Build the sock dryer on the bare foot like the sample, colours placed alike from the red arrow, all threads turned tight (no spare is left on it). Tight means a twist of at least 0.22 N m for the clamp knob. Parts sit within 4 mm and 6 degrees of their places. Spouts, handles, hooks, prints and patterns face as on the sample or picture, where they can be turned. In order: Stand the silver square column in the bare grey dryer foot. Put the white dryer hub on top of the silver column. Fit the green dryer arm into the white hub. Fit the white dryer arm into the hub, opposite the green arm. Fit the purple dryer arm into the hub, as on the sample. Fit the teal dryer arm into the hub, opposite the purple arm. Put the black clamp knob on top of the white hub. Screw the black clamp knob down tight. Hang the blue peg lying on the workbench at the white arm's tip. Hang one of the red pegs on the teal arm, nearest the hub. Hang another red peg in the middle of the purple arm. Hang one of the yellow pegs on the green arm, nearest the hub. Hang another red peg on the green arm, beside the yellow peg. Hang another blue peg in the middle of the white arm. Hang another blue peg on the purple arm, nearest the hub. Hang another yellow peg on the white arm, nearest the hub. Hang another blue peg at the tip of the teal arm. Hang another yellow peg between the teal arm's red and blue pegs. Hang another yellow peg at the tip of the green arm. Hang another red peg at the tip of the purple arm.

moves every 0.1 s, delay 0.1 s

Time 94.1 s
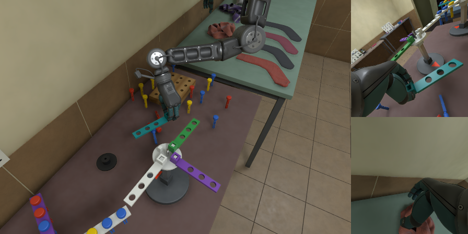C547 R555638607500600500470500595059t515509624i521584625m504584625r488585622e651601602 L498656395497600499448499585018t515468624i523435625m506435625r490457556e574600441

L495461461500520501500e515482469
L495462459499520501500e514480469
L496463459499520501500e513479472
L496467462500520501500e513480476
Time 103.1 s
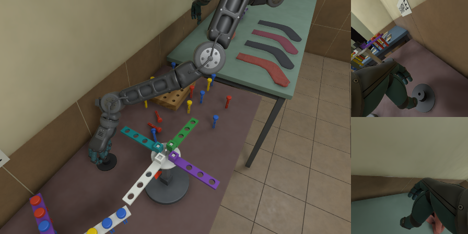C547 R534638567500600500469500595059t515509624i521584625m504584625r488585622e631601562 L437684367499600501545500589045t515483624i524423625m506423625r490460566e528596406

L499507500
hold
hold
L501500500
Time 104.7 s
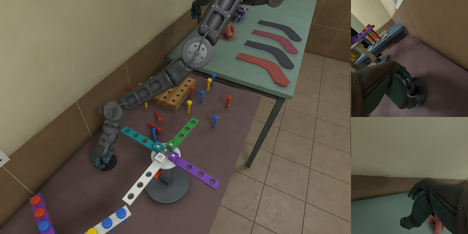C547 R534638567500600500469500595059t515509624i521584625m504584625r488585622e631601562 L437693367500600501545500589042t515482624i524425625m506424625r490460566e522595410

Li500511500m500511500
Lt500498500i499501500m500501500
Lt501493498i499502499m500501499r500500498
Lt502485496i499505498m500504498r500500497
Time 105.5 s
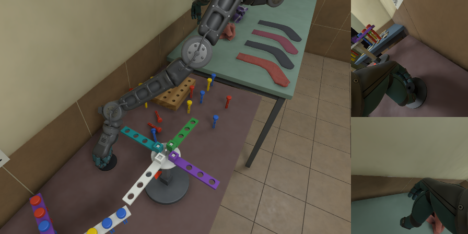C547 R534638567500600500469500595059t515509624i521584625m504584625r488585622e630601562 L437693367500600500545500589026t515473624i524432625m506431625r490460561e522595410

Lr500499497
hold
L500494501
L501484503t502484496r500499498
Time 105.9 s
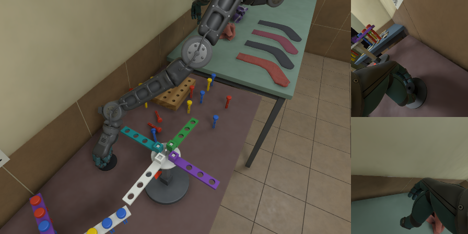C547 R534638567500600500469500595059t515509624i521584625m504584625r488585622e631601562 L437692367500600501545500589026t514473624i524432625m506432625r490459558e522595410

L502470507500501500500
L504459514e535506482
L505452520500502500500r500499499
L506450523500503500500
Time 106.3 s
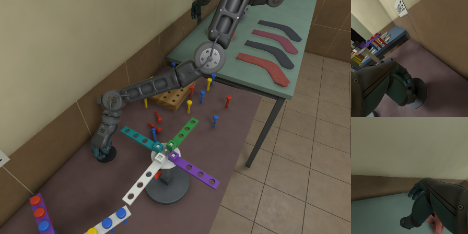C547 R534638567500600500469500595059t515509624i521584625m504584625r488585622e630601562 L438678373500600500547500589026t514473624i524433625m506432625r490458557e535598404

L506450524500503500500
L507451525500503500500
L507451526500503499500
L508452527500503499500e513498491
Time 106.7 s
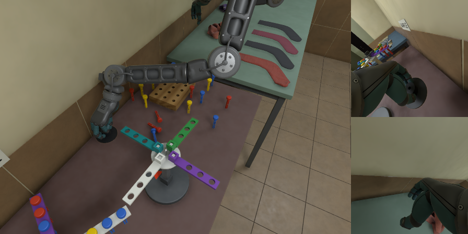C547 R534638567500600500469500595059t515509624i521584625m504584625r488585622e630601562 L441658383500600500551500586026t514473624i524433625m506432625r490457556e544598400

L508452526500503500500e509497492
L508452526500503500500e507497494
L508452527501503500500e502498497
L508452527e498499498
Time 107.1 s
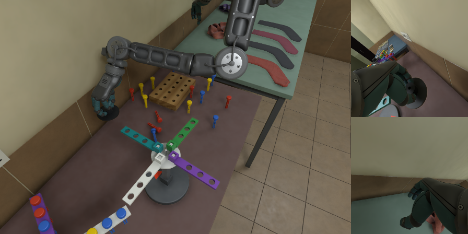C547 R534638567500600500469500595059t515509624i521584625m504584625r488585622e630601562 L444639394500600500554500584026t514473624i524433625m506432625r490457556e548597398

L508453528500502499500e495499499
L508455531500503499500e491499501
L508461536500504500500e490500504
L509470541500504500500e490503507
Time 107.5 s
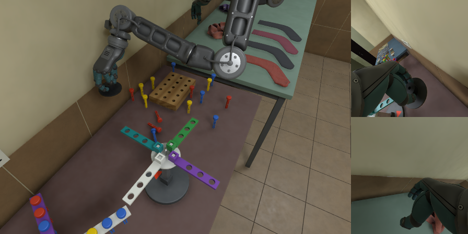C547 R534638567500600500469500595059t515509624i521584625m504584625r488585622e630601562 L447621406500600500558500582026t514473624i524433625m506432625r490457556e545597398

L509485539500504500500e493504509
L506501530e498504508
L504509517501502499500e502503506
hold
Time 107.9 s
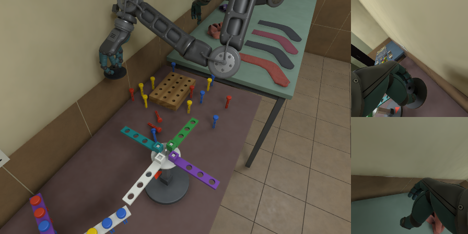C547 R534638567500600500469500595059t515509624i521584625m504584625r488585622e630601562 L450619419500600500561500579026t514473624i524433625m506432625r490457556e544598401

hold
hold
hold
L500500500
B500501506
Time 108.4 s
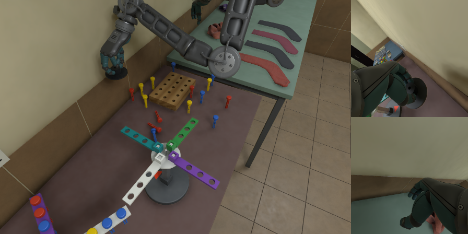C547 R534638567500600500469500595059t515509624i521584625m504584625r488585622e631601562 L450619419501600500561499579026t514473624i524433625m506432625r490457556e544598401

B500503516
B501505529
B502508542
B502510553
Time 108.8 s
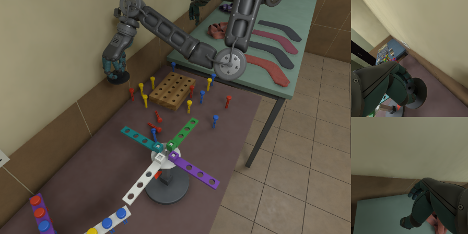C547 R528638562500600500463500593059t515509624i521584625m504584625r488585622e625601563 L455619408501600500556499583026t514473624i524433625m506432625r490457556e550598397

B503512562
B504514570
Lt503484496 B505515577
B506516581
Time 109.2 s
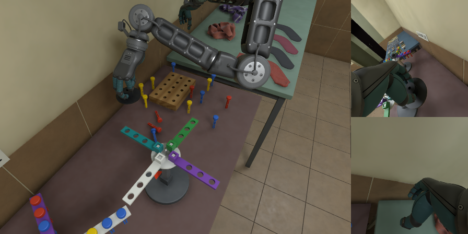C547 R514638545500600500446500584059t515509624i521584625m504584625r488585622e609601565 L471619380500600501539499592026t515473624i524433625m506432625r490457556e567598387

B508515584
B509515584
B509515583
L500500500499500500500 B509514580
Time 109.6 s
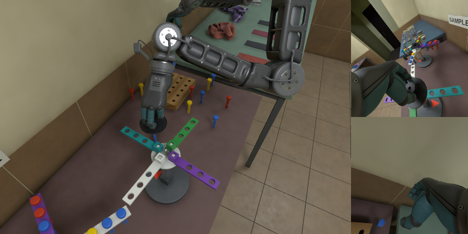C547 R500638522500600500428500569059t515509624i521584625m504584625r488585622e587601563 L496619351500600501516499599026t515473624i524432625m506432625r490457556e588598380

B510512575
B509510568
B508509559
B507507549
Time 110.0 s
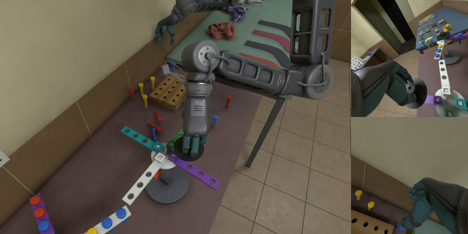C547 R492638500500600500416500554059t515509624i521584625m504584625r488585622e569601558 L521619332500600500497500600026t515473624i524432625m506432625r490457556e605598379

B506504538
B504503526
B502502513
hold
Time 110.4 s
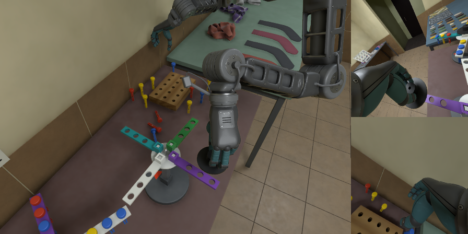C547 R489638491500600500412500547059t515509624i521584625m504584625r488585622e562601555 L532619326500600500489500599026t515473624i524432625m506432625r490457556e612598379

L500500500
hold
hold
hold
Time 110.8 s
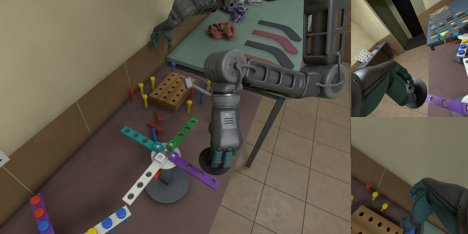C547 R489638491500600500412500547059t515509624i521584625m504584625r488585622e562601555 L532619326500600500489500599026t515473624i524432625m506432625r490457556e612598379

hold
hold
L497491502500501500500t501483495m500507498
L491483506500502500500
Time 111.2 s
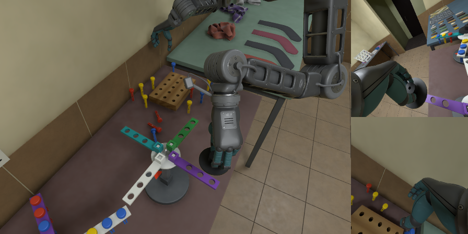C547 R489638491500600500412500547059t515509624i521584625m504584625r488585622e562601555 L532618327500600500489500599026t515473624i524432625m506432625r490457556e611598379

L478483514500505500500
L467490521500509500500
L461502526500513500500
L461511526500516500500
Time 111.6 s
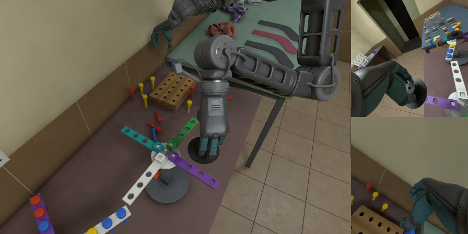C547 R489638491500600500412500547059t515509624i521584625m504584625r488585622e562601555 L520614334501600500500500600026t514473624i524432625m506432625r490457556e604599377

L462520525501517500500
L463525523501516500500e488502502
L465529521500515500500
L469530518500513500500
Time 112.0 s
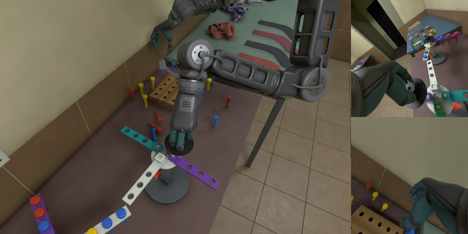C547 R489638491500600500412500547059t515509624i521584625m504584625r488585622e562601555 L506624343501600500522500597026t514473624i524432625m506431625r490457556e598600378

L479527513500509501500
L488521507500505501500
L496513502
hold
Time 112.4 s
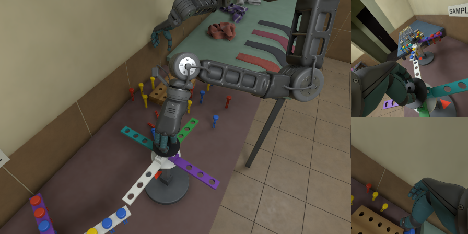C547 R489638491500600500412500547059t515509624i521584625m504584625r488585622e562601555 L499633347501600500531500595026t514473624i524432625m506431625r490457556e596601380

L500501500
hold
hold
L500500500
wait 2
L500504501
L500508501501501501500
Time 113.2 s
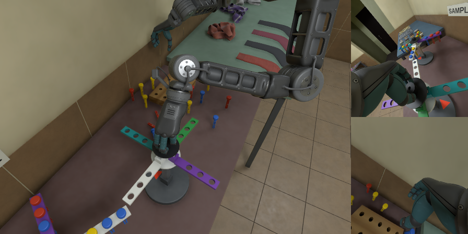C547 R489638491500600500412500547059t515509624i521584625m504584625r488585622e562601555 L499633347501600500531500595026t514473624i524432625m506431625r490457556e596601380

L500511501
L500510500
L499506500t503484496
hold
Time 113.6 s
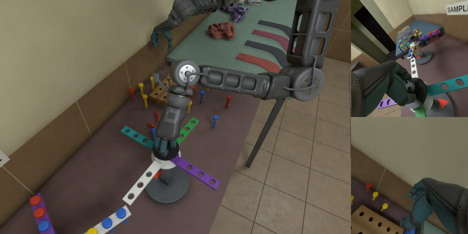C547 R489638491500600500412500547059t515509624i521584625m504584625r488585622e562601555 L499637347500600501532499595026t514473624i524432625m506432625r490457556e597601381

hold
L501501500500520500500
L500501499499540499500e532480469
L502501498499552499500
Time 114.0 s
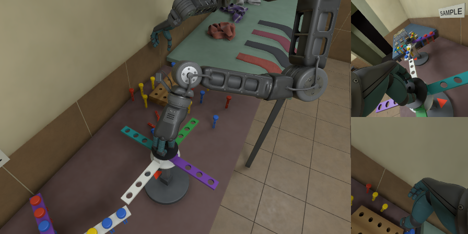C547 R489638491500600500412500547059t515509624i521584625m504584625r488585622e562601555 L499637347500600501554499584026t516473624i524432625m506432625r490457556e603598376

L501501499500554500500
L501501500501554500500
L501501500500553500500
L501501499500551500500
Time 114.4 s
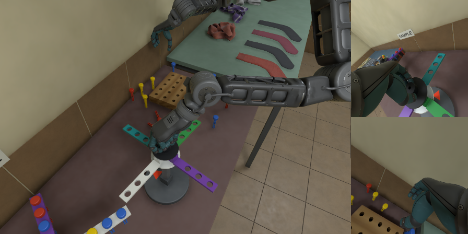C547 R489638491500600500412500547059t515509624i521584625m504584625r488585622e562601555 L499637347501600500596499526026t516473624i524432625m506432625r490457556e612584359

L500501500501549501500e492466469
L500501500501547501500e483468472
L501501499501546500500t500483495
L501501498500547500500
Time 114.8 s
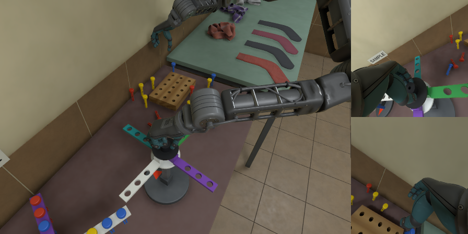C547 R489638491500600500412500547059t515509624i521584625m504584625r488585622e562601555 L499637346501600500593499463026t516473624i524432625m506432625r490457556e607572349

L500501501501550500500
L499501501501553500500
L499501500500554500500
L500501500500554500500
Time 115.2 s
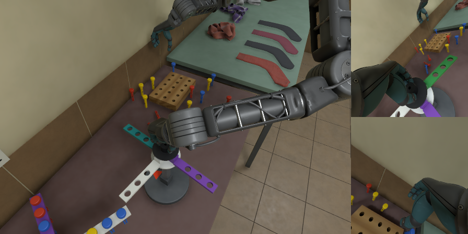C547 R489638491500600500412500547059t515509624i521584625m504584625r488585622e562601555 L499637346500600500547500412026t516473624i524432625m506432625r490457556e590574349

L500501501500554499500
L500501501500553499500
L500501501499552499500
L501501500499542499500
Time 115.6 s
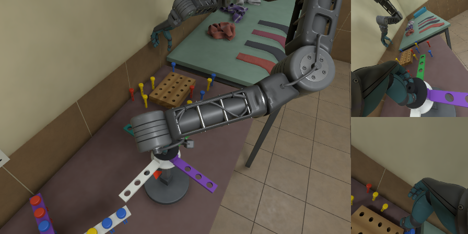C547 R489638491500600500412500547059t515509624i521584625m504584625r488585622e562601555 L499637346499600501476500403026t515473624i524432625m506432625r490457556e570572352

L500500500499525499500
hold
L501501500500503499500
hold
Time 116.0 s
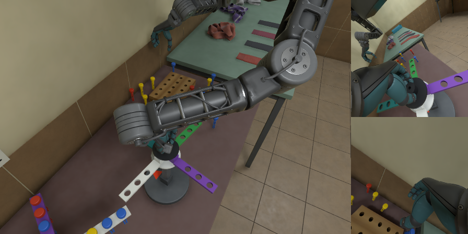C547 R489638491500600500412500547059t515509624i521584625m504584625r488585622e562601555 L499637346500600500455500411026t515473624i524432625m506432625r490457556e565571353

hold
hold
hold
Lt500484495
hold
